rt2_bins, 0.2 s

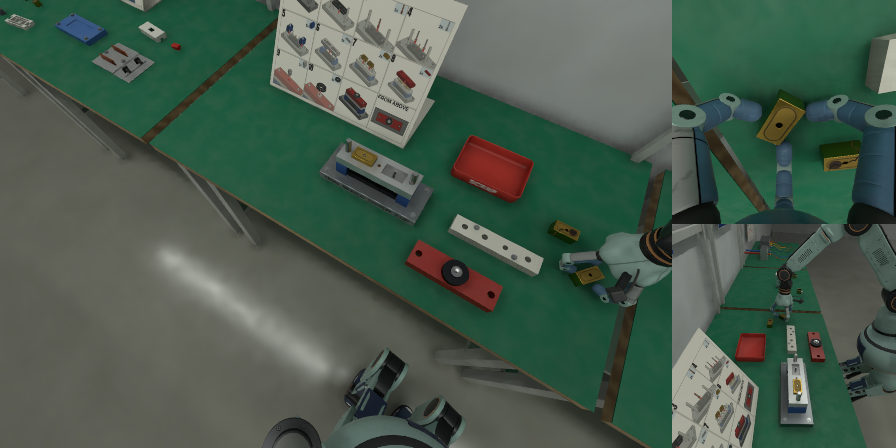R 478 -25 813, 0 0 -100, 53 85 0, 48, tips 0 -32 133, 27 16 133, -28 16 133. Base. Camera 22 250 1406, 30 27 -91, 67 -74 0

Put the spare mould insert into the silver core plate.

0 128 128 127 128 128 128 168 128 128 128 128 128 128 128 128 128 128 128 128
